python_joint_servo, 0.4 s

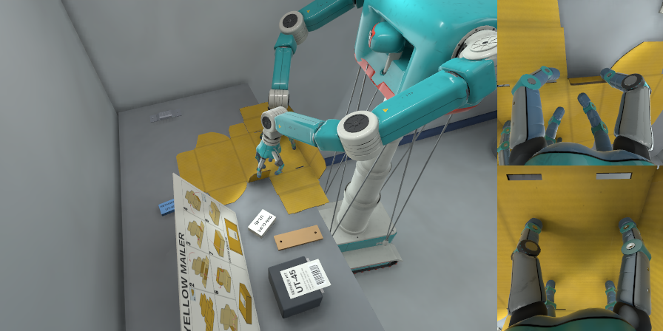R joints 64 19 -92 71 72 -63 -71, 429 -69 12, 1 1 -100, -79 62 0, 126, tips 0 -73 123, 74 0 123, 0 73 123, -73 0 124. L joints 64 22 -80 68 62 -68 -64, 516 98 66, 17 2 -98, 60 79 12, 80, tips 0 47 123, 46 0 123, 0 -46 123, -4 0 121. Torso joints 672. Base. Camera 649 799 891, -7 -66 -75, -98 17 -6
right.servo_j([1.122, 0.324, -1.613, 1.240, 1.254, -1.091, -1.241])
right.gripper.move(0.126)
right.move_thumb(0.000, -0.073, 0.123)
right.move_index(0.074, 0.000, 0.123)
right.move_middle(0.000, 0.073, 0.123)
right.move_ring(-0.073, 0.000, 0.124)
left.servo_j([1.121, 0.382, -1.404, 1.188, 1.082, -1.190, -1.116])
left.gripper.move(0.080)
left.move_thumb(0.000, 0.047, 0.123)
left.move_index(0.046, 0.000, 0.123)
left.move_middle(0.000, -0.046, 0.123)
left.move_ring(-0.004, 0.000, 0.121)
torso.move(0.672)
base.move(0.000, 0.000, 0.000)

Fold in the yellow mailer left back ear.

right.servo_j([1.093, 0.315, -1.615, 1.200, 1.257, -1.051, -1.279])
right.gripper.move(0.118)
right.move_thumb(0.000, -0.067, 0.125)
right.move_index(0.058, 0.000, 0.128)
right.move_middle(0.000, 0.068, 0.125)
right.move_ring(-0.072, 0.000, 0.124)
left.servo_j([1.122, 0.372, -1.402, 1.161, 1.089, -1.184, -1.134])
left.gripper.move(0.075)
left.move_thumb(0.000, 0.038, 0.123)
left.move_index(0.047, 0.000, 0.123)
left.move_middle(0.000, -0.047, 0.123)
left.move_ring(-0.003, 0.000, 0.121)
